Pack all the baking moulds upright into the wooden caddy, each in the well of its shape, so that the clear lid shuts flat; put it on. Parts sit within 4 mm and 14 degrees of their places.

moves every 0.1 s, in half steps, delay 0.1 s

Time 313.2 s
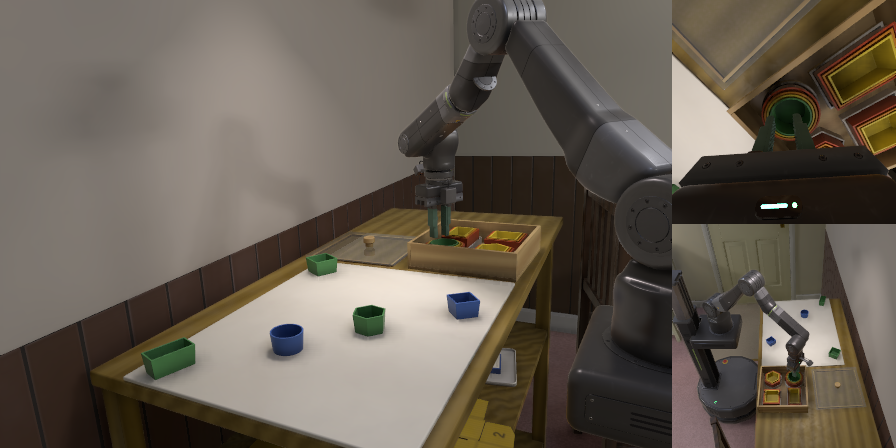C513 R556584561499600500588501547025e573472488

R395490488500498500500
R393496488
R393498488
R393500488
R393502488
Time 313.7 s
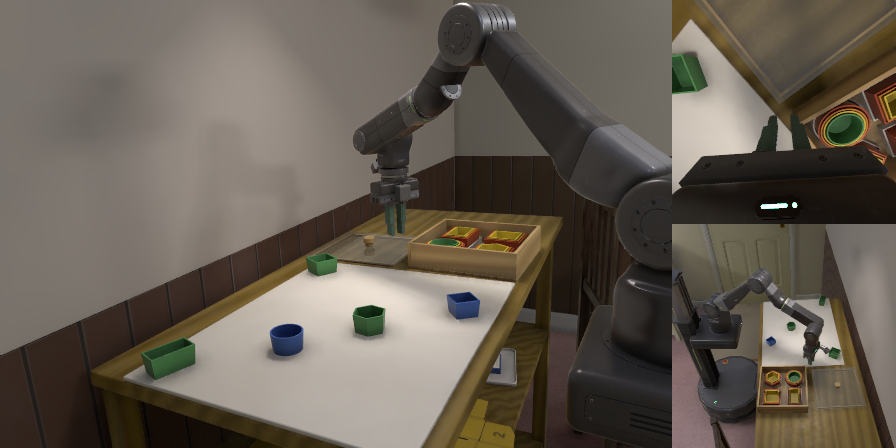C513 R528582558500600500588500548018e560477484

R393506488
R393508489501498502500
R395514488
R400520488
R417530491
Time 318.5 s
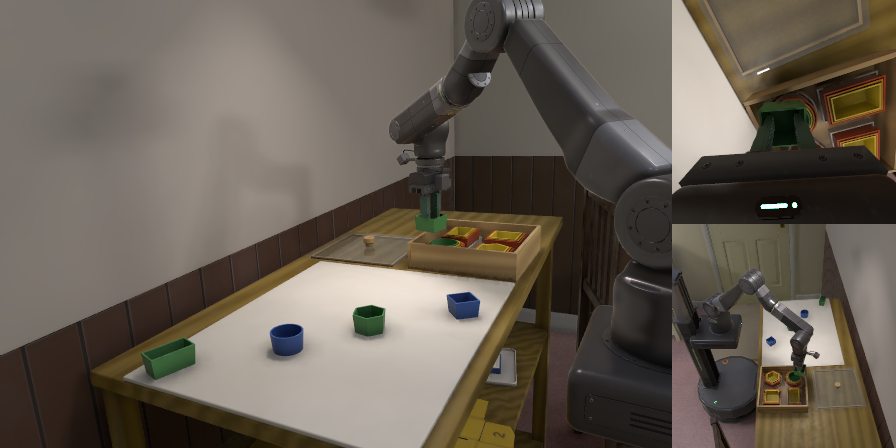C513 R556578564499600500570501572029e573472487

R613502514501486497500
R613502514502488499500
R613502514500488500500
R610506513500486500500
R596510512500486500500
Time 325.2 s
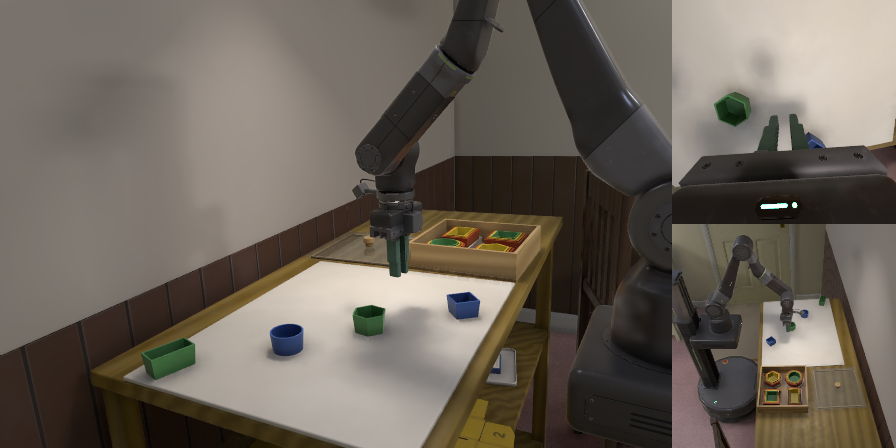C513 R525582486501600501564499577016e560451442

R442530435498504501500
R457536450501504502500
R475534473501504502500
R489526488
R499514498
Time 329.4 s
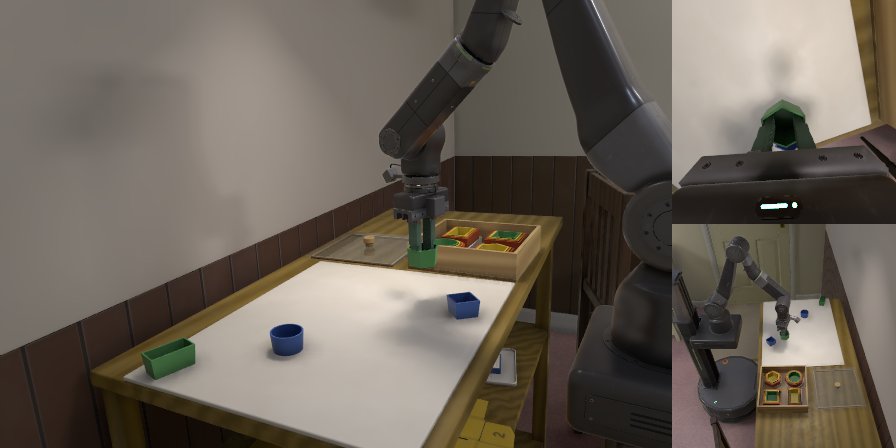C513 R540577499500600500576500566027e570448448

R577502575502510499500
R577502575502508499500
R577502575502508499500
R578502574502510499500
R576502574502510499500
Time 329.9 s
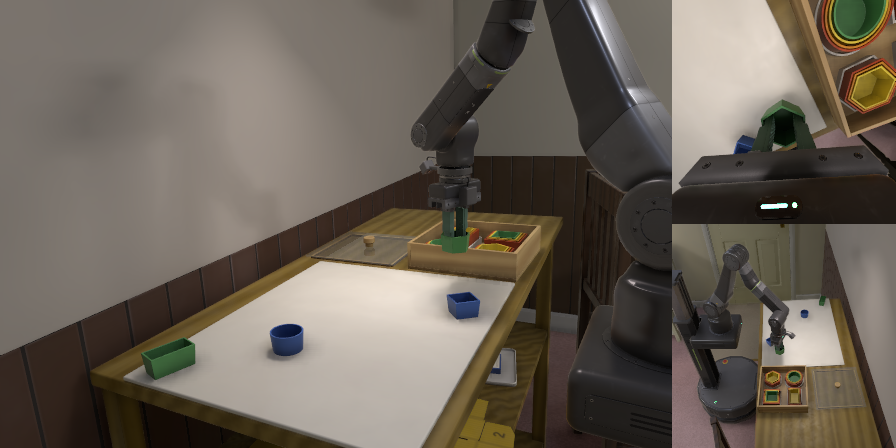C513 R560577520500600500581500559027e578450460

R576502574500510500500
R576506574500510500500
R575508572502508499500
R563510562501508497500
R551510548501508497500
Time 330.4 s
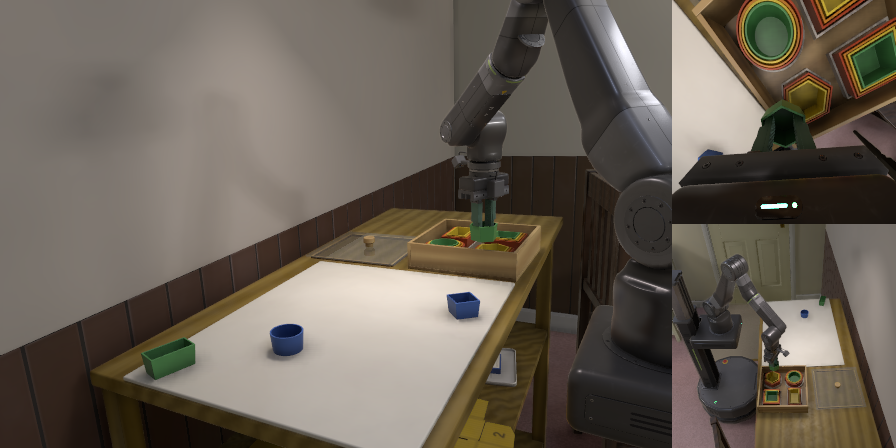C513 R579578538499600500585501552027e587455472

R533512533502508499500
R520512517
R507508505500502500500
hold
hold
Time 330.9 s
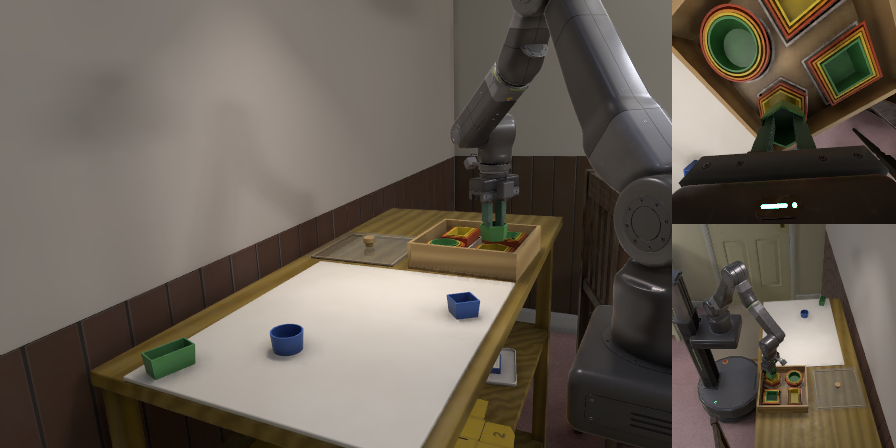C513 R587581546500600500588500548027e590459479

hold
hold
hold
R498502496
hold
R499500498
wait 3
R499514498
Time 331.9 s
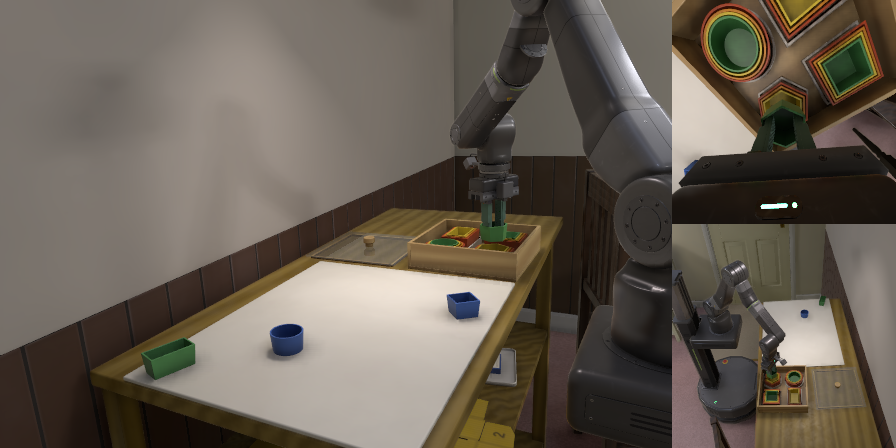C513 R587581546500600500588500548027e590459479

R499526498
R499538498
R499544498
R499544498
R501538497
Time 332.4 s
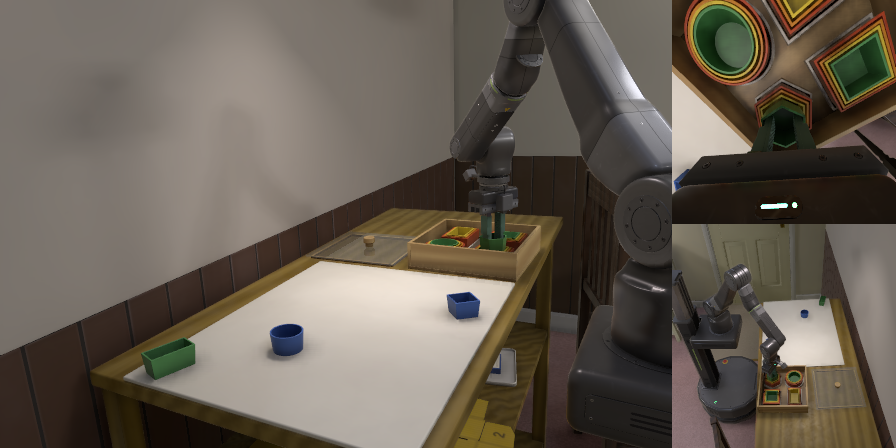C513 R587589546500600500588500548027e588462483

R502526499
R500518500
R500508500
hold
hold
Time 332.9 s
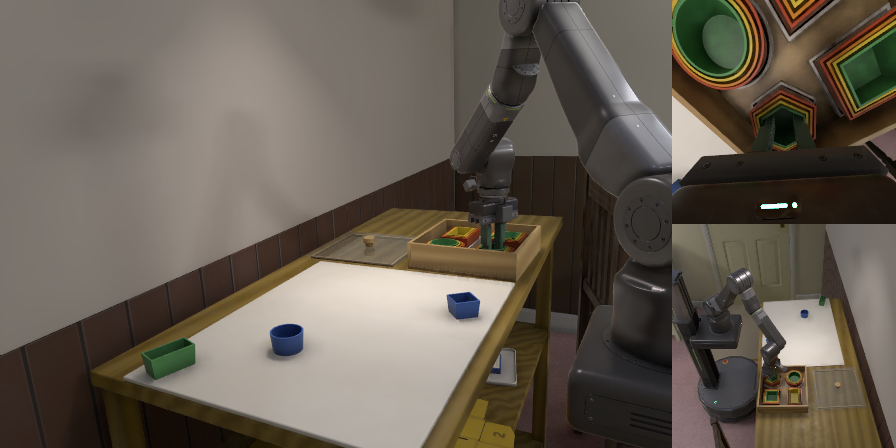C513 R587594546500600500588500548027e587466486

R499502498500500500490
hold
hold
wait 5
R501488497
R499474498
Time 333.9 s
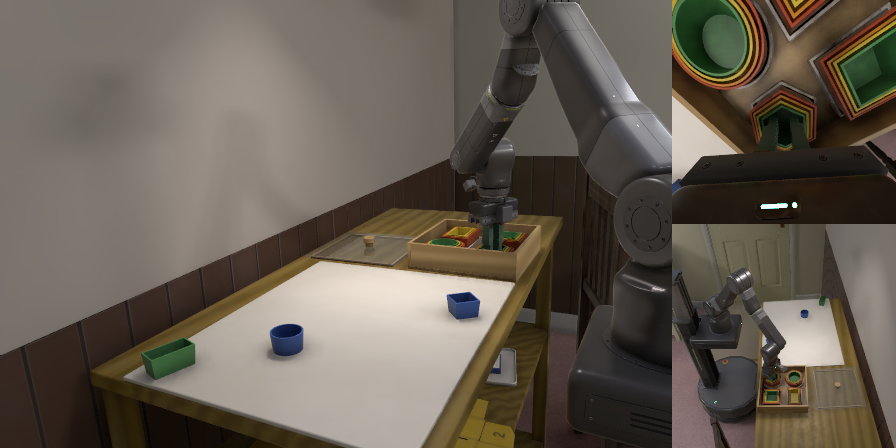C513 R587595546500600500588500548017e587466486

R493458495
R481450485
R454458467
R429472453500498500520
R413484444500496500500
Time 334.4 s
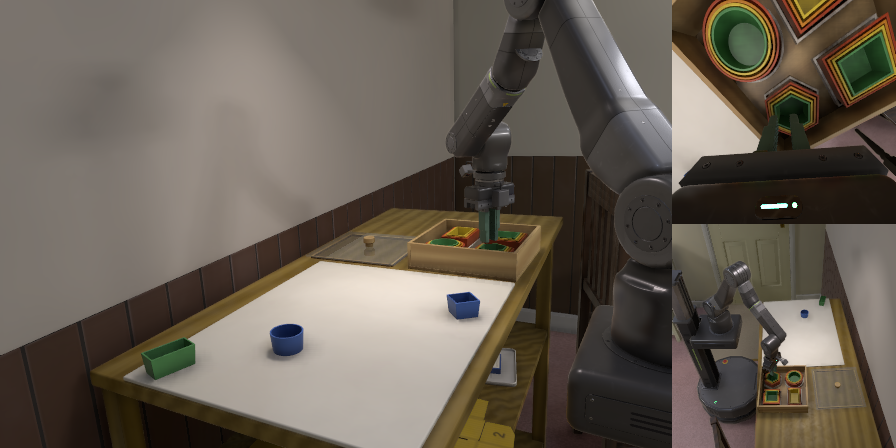C513 R584585544500600500588500547017e586459478

R406492440500496500500
R405498436500496500500
R406498438500496500500
R404500439501496502500
R404502439499496503500
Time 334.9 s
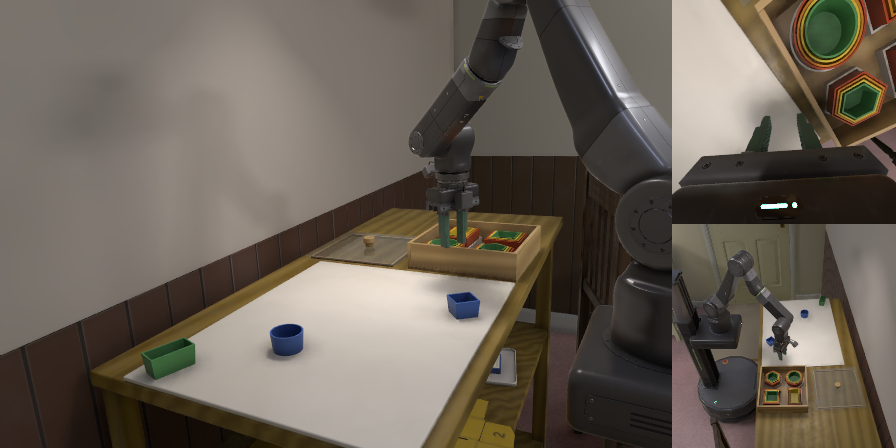C513 R560582528501600500586499550037e575455467

R406502438498496501500
R406500438498496501500
R406502438500496500500
R406502440500496500500
R406502440499496503500
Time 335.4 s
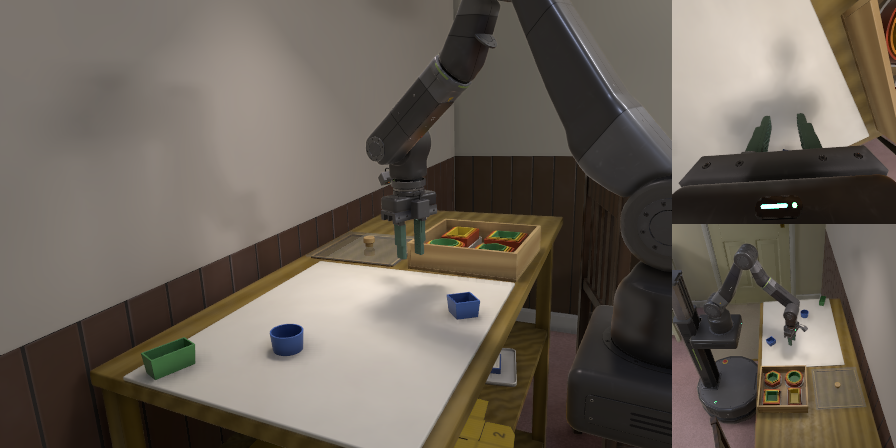C513 R534581512500600500585500553037e563455457

R406502438499496503500
R406500438500496500500
R406500438500494500500
R406502440
R406502440498496501500
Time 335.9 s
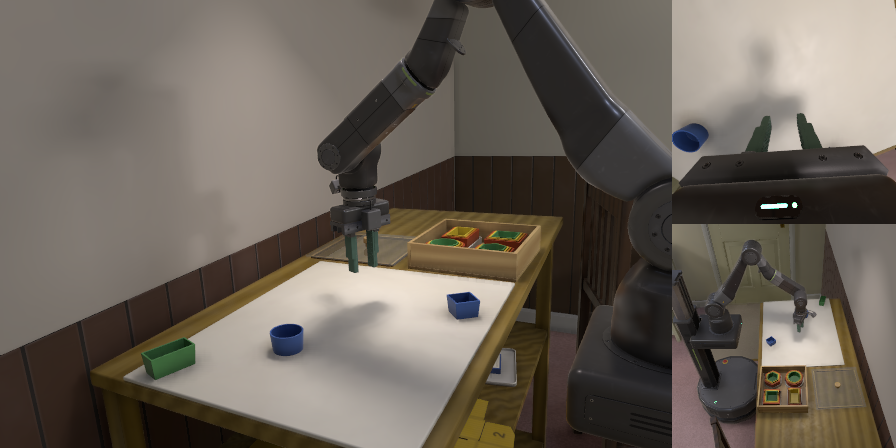C513 R508581496501600501582499557037e551458448

R405502441498496501500
R406502438501496502500
R406502438501496502500
R406500440498496501500
R406502440498496501500
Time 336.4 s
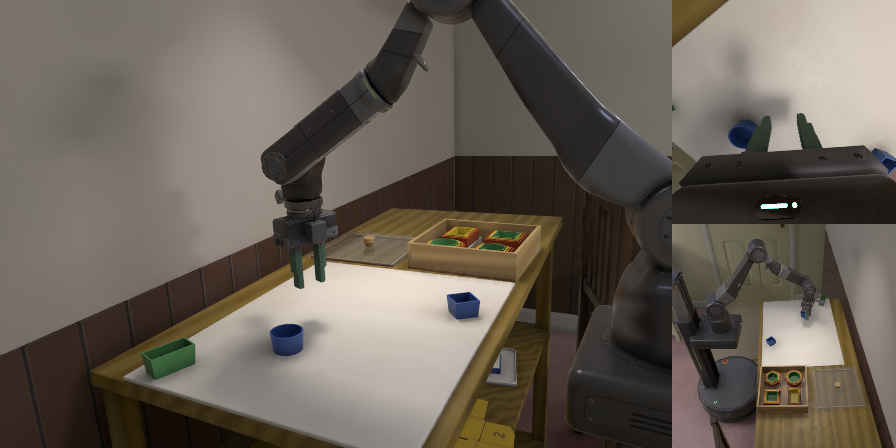C513 R480582478500600501580499560037e539464439

R406500440501496502500
R406502438501496502500
R406502440498496501500
R406504440498496501500
R406508440500496500500
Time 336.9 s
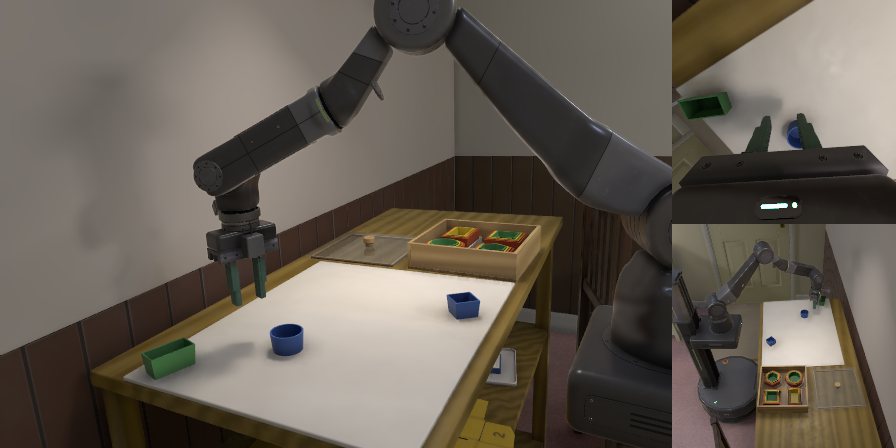C513 R454582462500600500578499563037e526475430

R408514439501494502500
R413520444
R426528452498496501500
R445536463498496501500
R469534480
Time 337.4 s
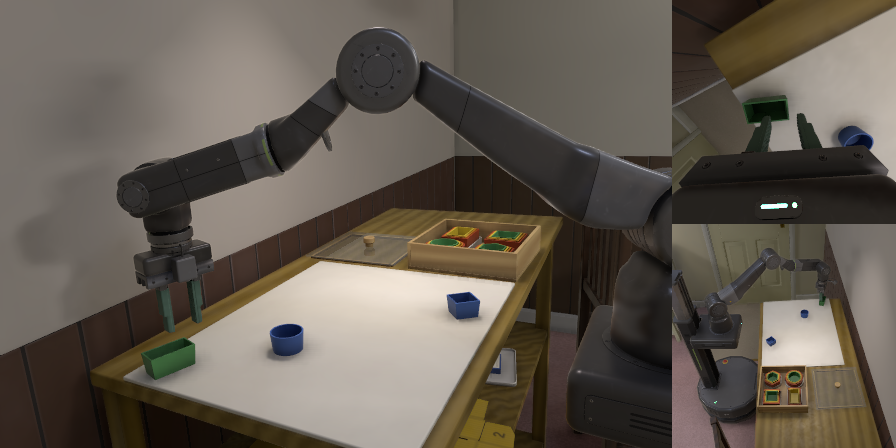C513 R430586446501600500575499566037e513494422

R487526493501498502500
R497514499
hold
hold
hold
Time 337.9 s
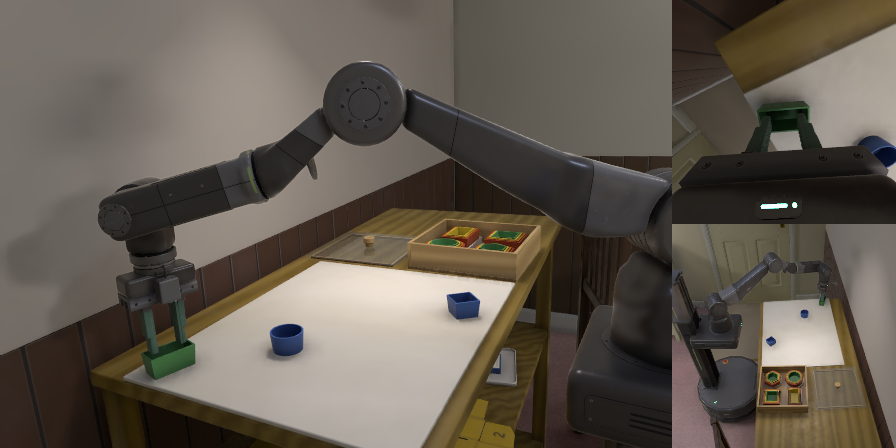C513 R426592444500600500574500567037e509501421

hold
hold
R505498502
hold
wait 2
R502512499
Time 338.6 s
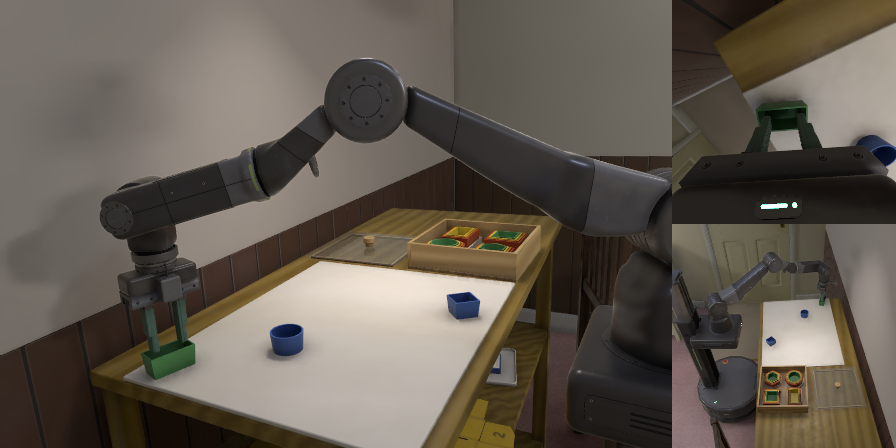C513 R426591444500600500574500567037e510500421

R501522497
R501528497
R500524500
R503518501
R503510501500500500512
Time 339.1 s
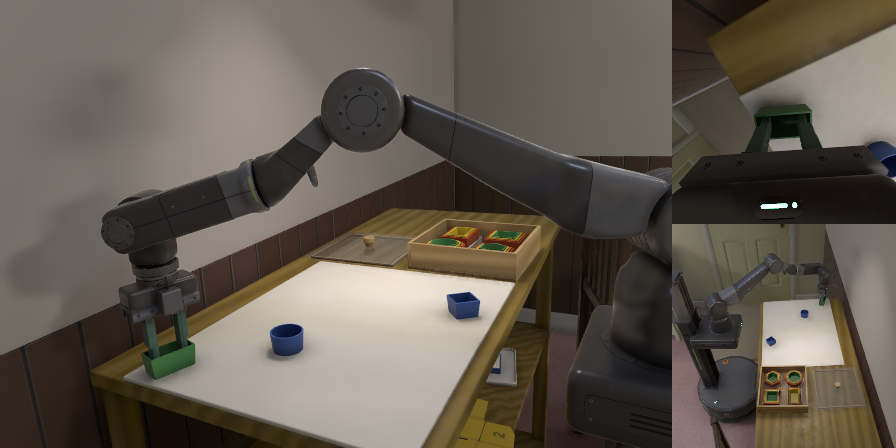C513 R426597444500600500574500567037e509503421

R503504501
hold
hold
R502500499
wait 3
R503488501
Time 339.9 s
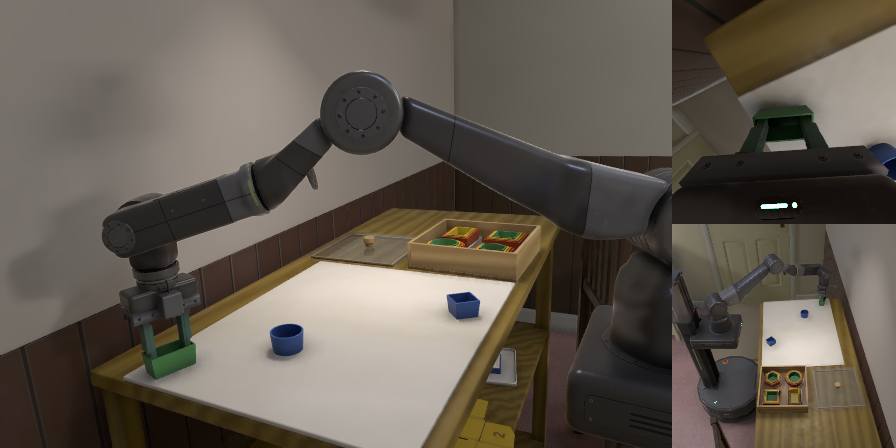C513 R426598444500600500574500567047e508504421

R503472501
R503448501
R507432505
R528432524500498500500
R551446546
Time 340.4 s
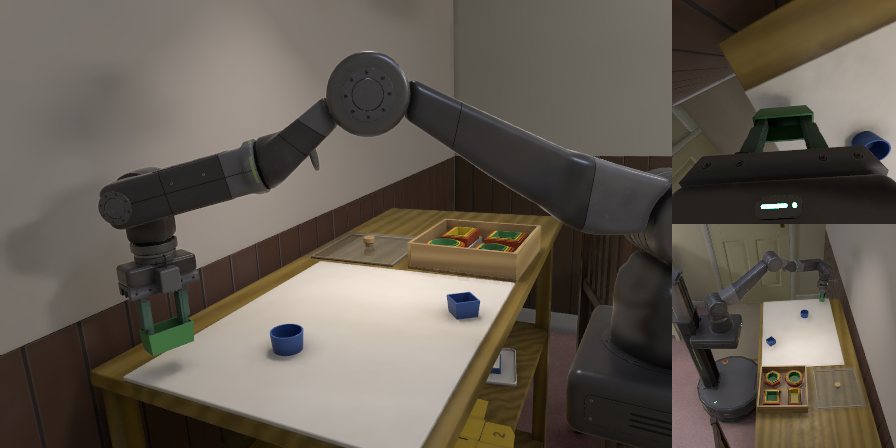C513 R427586445500600500574500568047e511498421

R568462562500498500500
R577474571500496500500
R581484575500494500500
R581492575
R583496574500496500500
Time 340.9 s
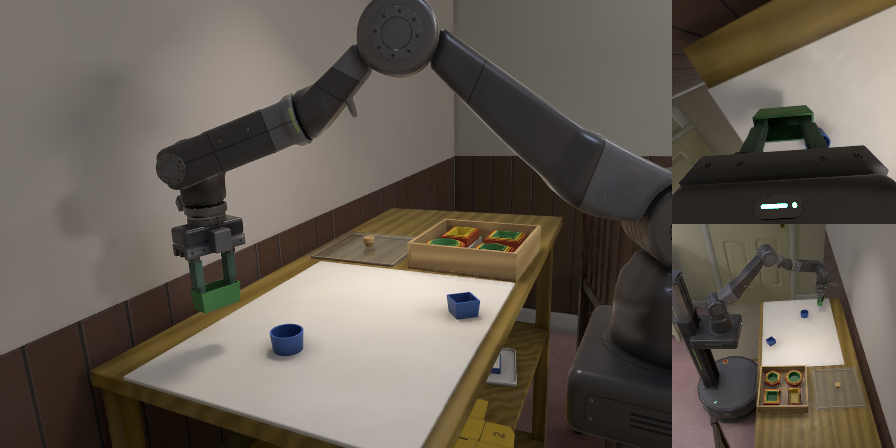C513 R446578462500600500571500570047e522481429

R583498574500496500500
R582500577500496500500
R581502575499496498500
R581500575499496498500
R581500575502496499500
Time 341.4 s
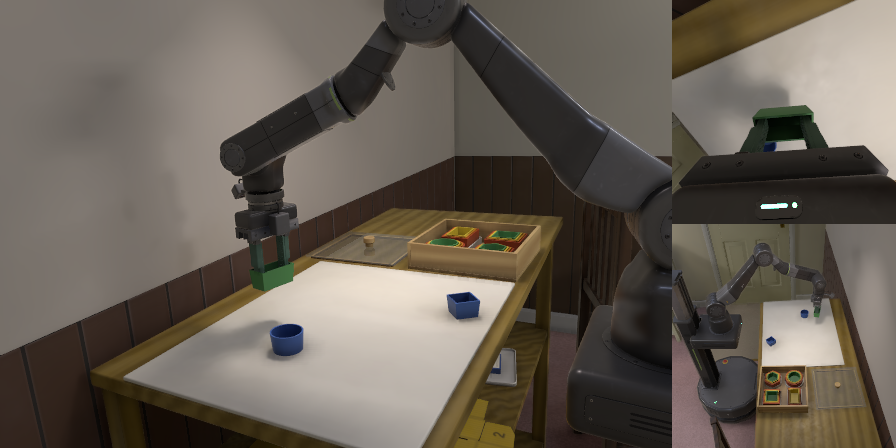C513 R467578483500600499569500573047e533471440

R581500575502496499500
R583500574500496500500
R581500575500496500500
R581500575502496499500
R581502575502496499500
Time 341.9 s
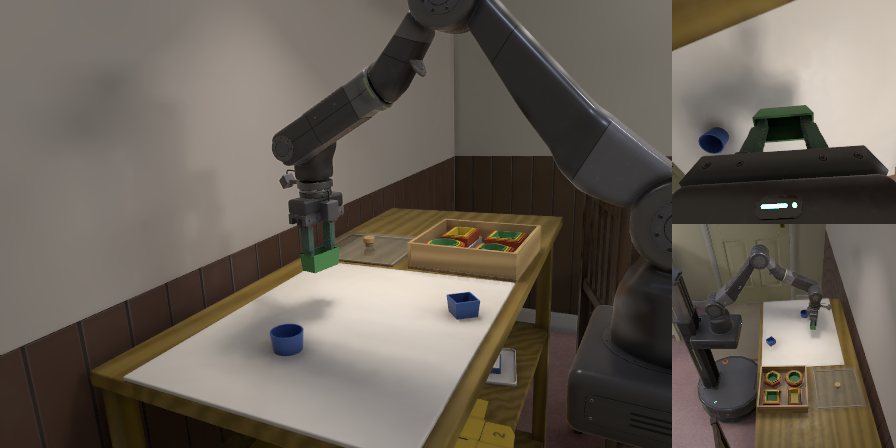C513 R487577501500600500566500575047e543466451

R581500575500496500500
R580500574500496500500
R580500574500496500500
R581500575502496499500
R581502575502496499500
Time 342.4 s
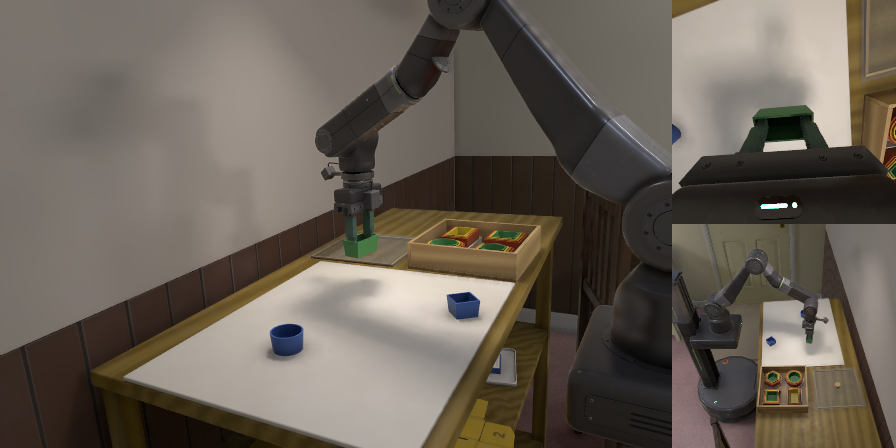C513 R510577524500600500563501578047e553464462

R580502574500496500500
R581500575500496500500
R583500574502496499500
R580500574502496499500
R580502574500496500500
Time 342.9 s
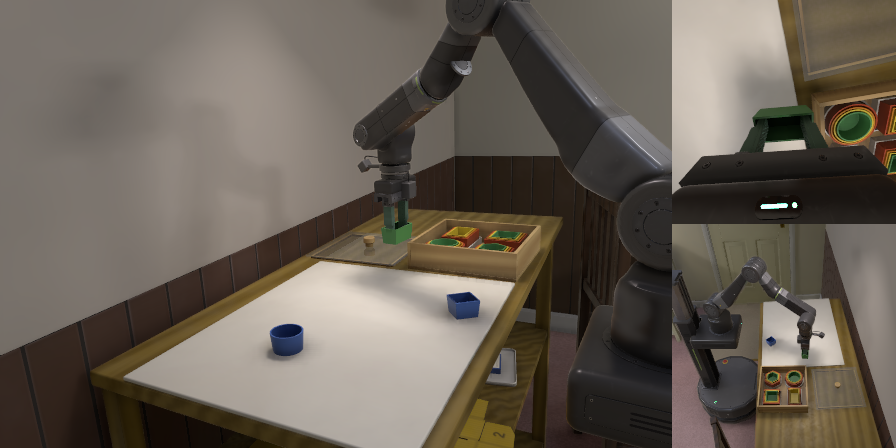C513 R532577544500600500560500580047e563466474

R581502575500496500500
R581500575502496499500
R580500574502496499500
R580502574500496500500
R580504574500496500500
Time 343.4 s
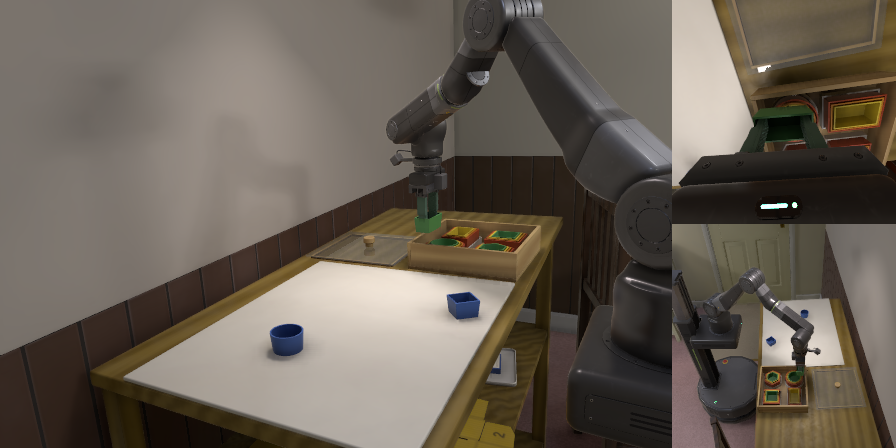C513 R554577565500600500556500583047e572471486

R580504574502496499500
R578506570502496499500
R568508562500496500500
R554510549500496500500
R536512531
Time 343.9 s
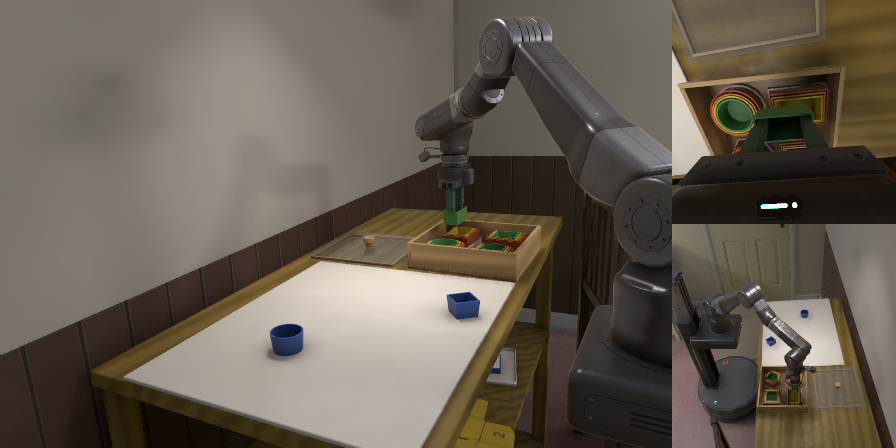C513 R574579583499600499553501585047e582482498

R520512517502498499500
R508508507
hold
hold
hold
hold
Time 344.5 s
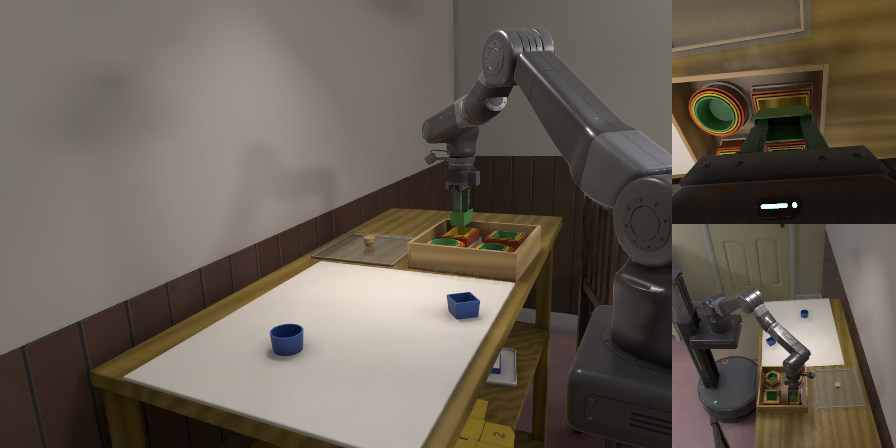C513 R578581587500600500552500585047e584486502

hold
R497500495
hold
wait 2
R498512496
R498524496
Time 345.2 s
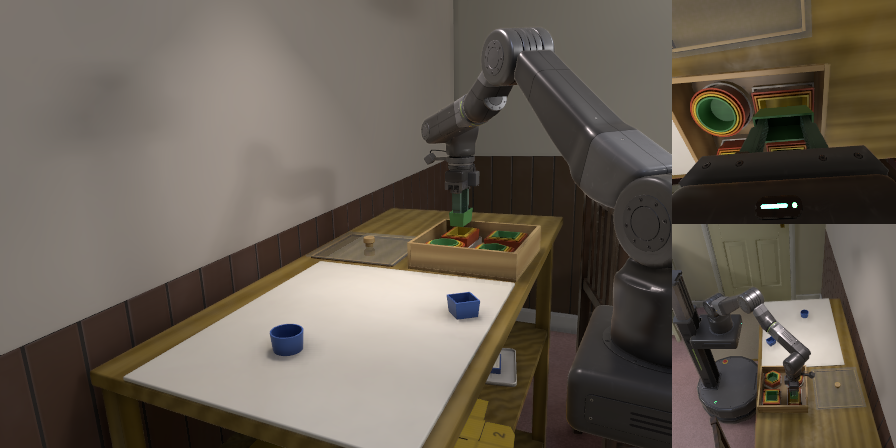C513 R577581587500600500552500585047e584486502

R499538498
R500544500
R499544498
R499536498
R501526497
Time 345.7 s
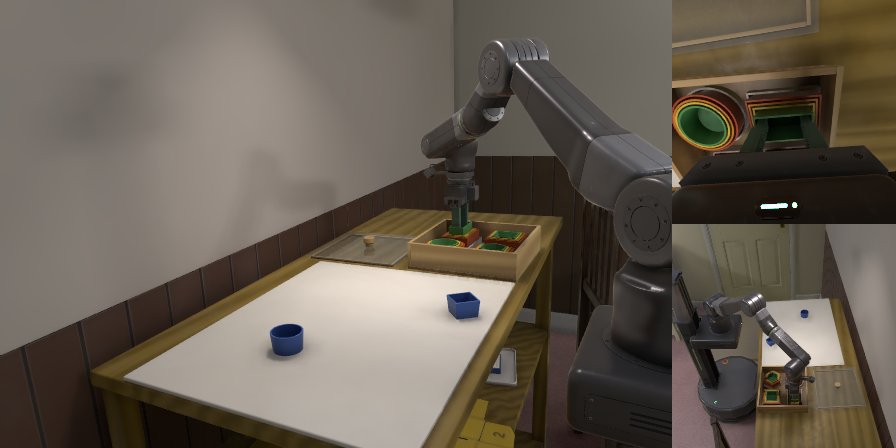C513 R577591587500600500552500585047e583490504

R501516497
R501506497
hold
hold
R499500498500500500490
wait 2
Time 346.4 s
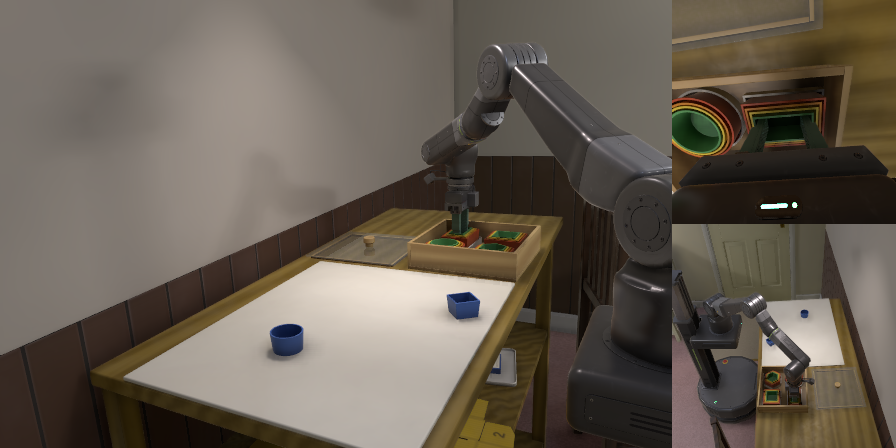C513 R577594587500600500552500585047e583492505

hold
hold
hold
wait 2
R502490499
R501476497
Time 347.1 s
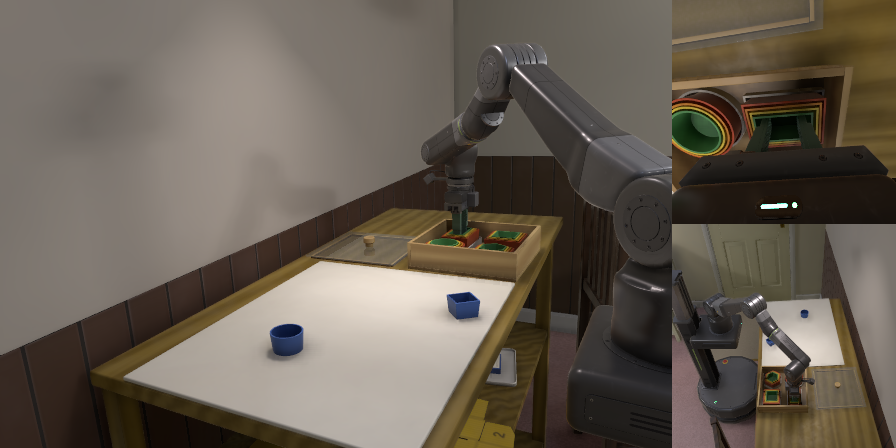C513 R577594587500600500552500585037e583492505

R498458492
R496450479
R492456453500506500500
R484470425500512500473
R480482404500518500500
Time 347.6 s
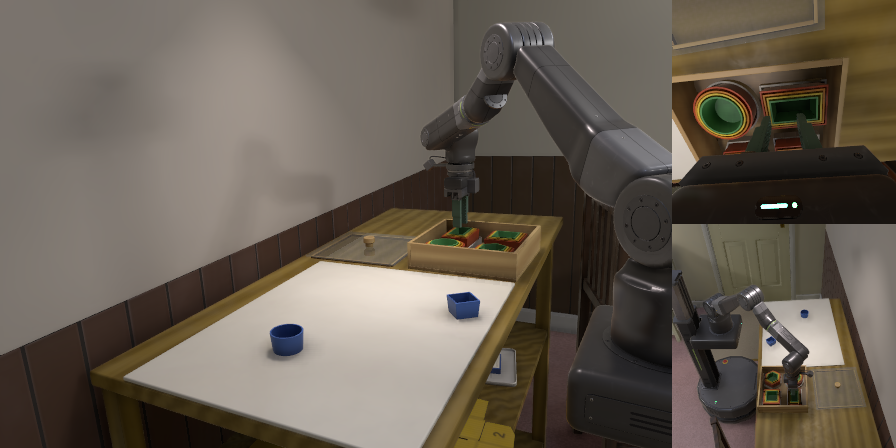C513 R575584580500600500555500584037e583483500

R478490396500520500500
R477494393500522500500
R477496393500524500500
R478498395498524501500
R478500395498522501500
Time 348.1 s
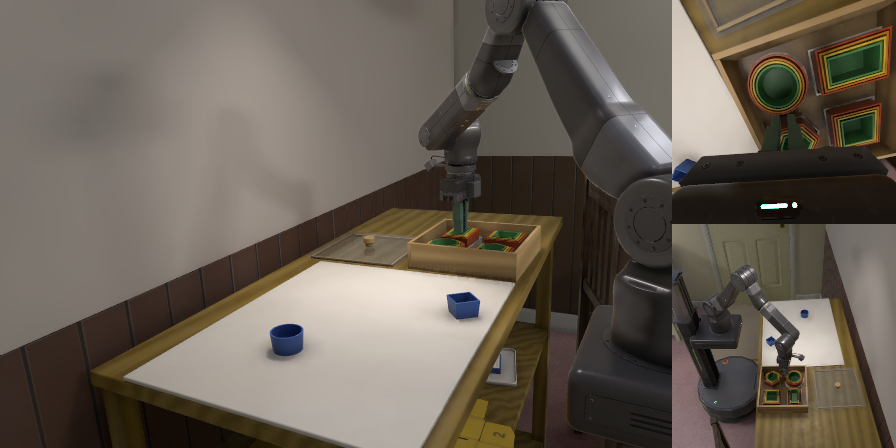C513 R569581553500600501570499571009e581465483

R477502393499522498500
R477502393499524498500
R478502395498524501500
R478500396498522501500
R478502395500522500500
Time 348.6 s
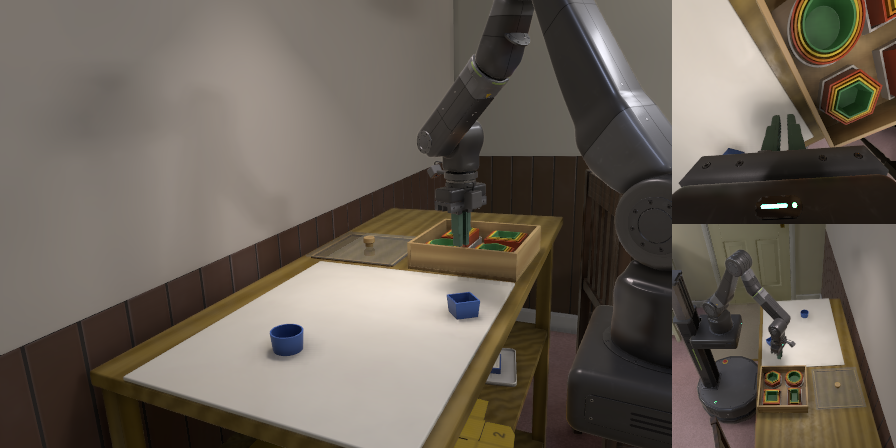C513 R564582527500600501583500556009e579454467

R478504395500524500500
R478506395498524501500
R478510395498522501500
R478516396498522501500
R479522403498522501500
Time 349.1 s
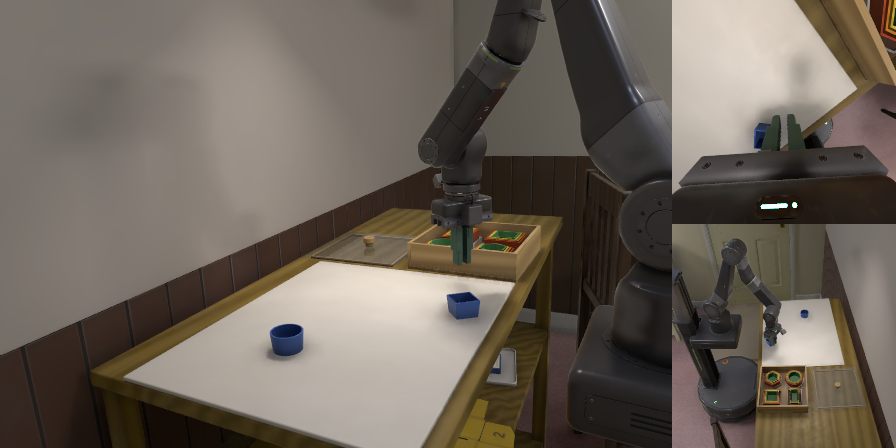C513 R557583496500600501593500535009e576447452

R482532421500524500500
R489538443500522500500
R494534467498518501500
R497524486498512501500
R498514496
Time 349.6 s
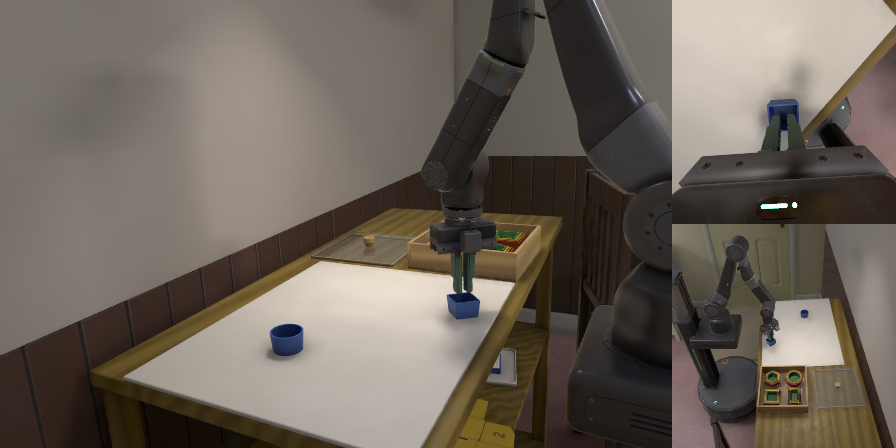C513 R554591480500600500599500517009e570448446

hold
hold
R502502499
R502504499
R502512499
R503522501
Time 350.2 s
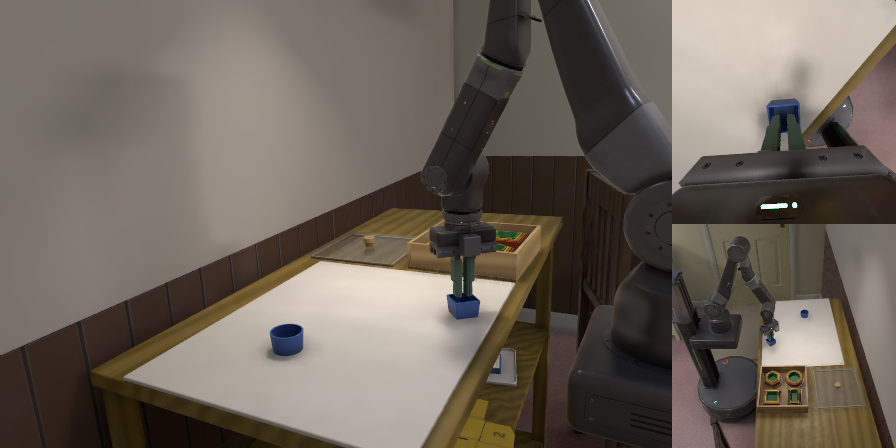C513 R554592480500600500599500516009e568449447

R501528502
R500528500
R500520500
R502512499500500500511
hold
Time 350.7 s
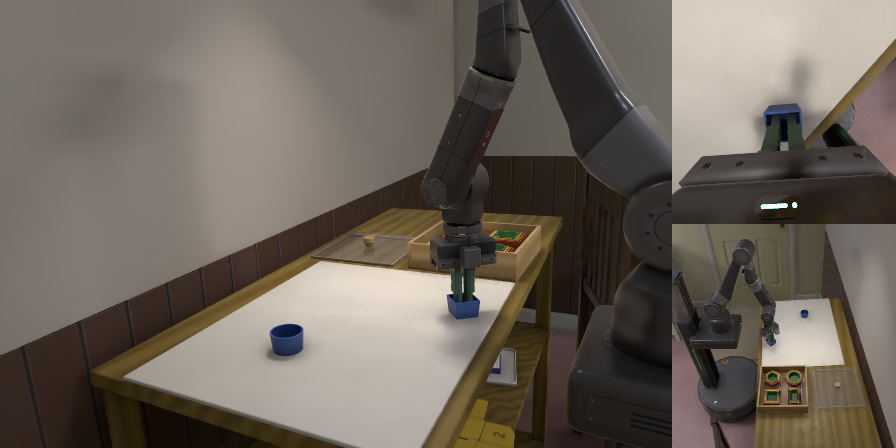C513 R554598480500600500599500516009e563452451

R500504500
hold
hold
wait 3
R500490500
R500474500
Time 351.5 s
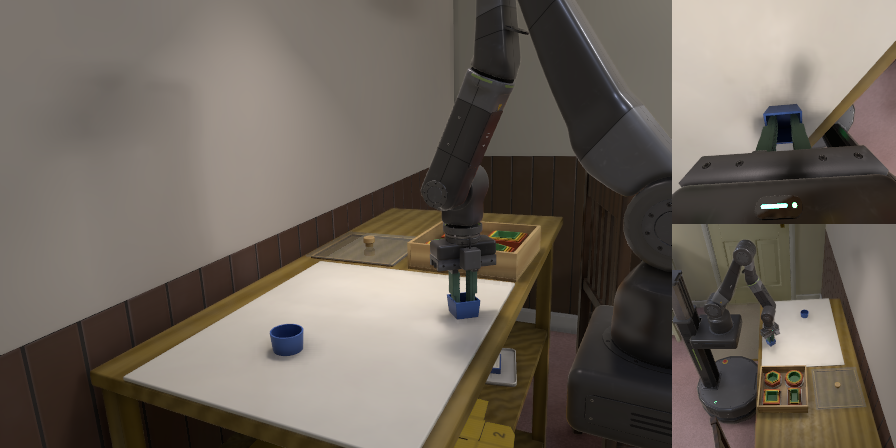C513 R554598480500600500599500516018e563453452

R503450501
R505434506
R518434531500506500500
R532446558500512500500
R544464581500516500500
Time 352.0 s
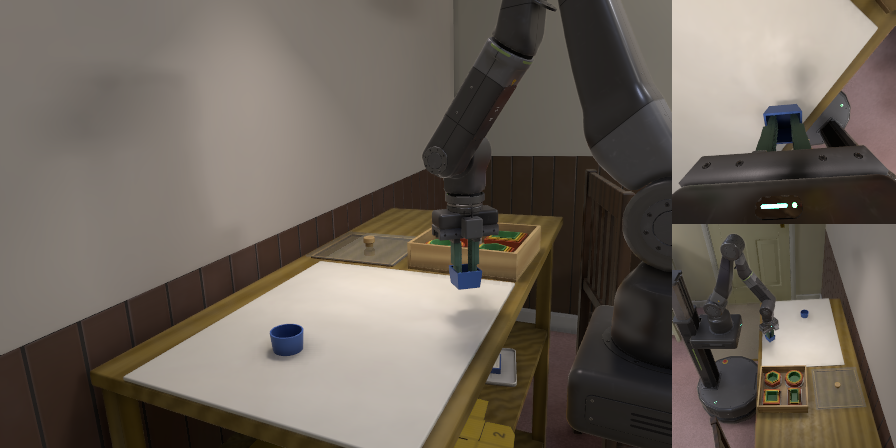C513 R556583485500600500599500513018e575445444

R549478592500518500500
R553488599502520499500
R553494599502522499500
R555498598502522499500
R555502598500522500500
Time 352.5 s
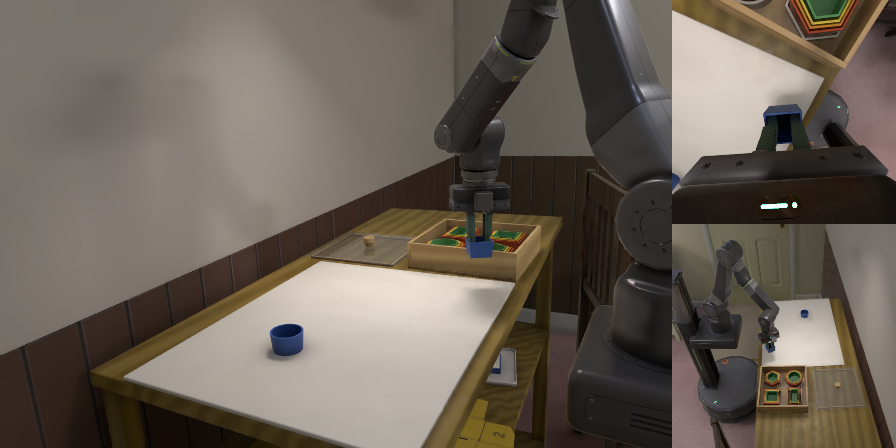C513 R570578510500600500600500495018e583446454

R553502599500520500500
R553502599502520499500
R552502597502520499500
R552502597502522499500
R553502599502522499500
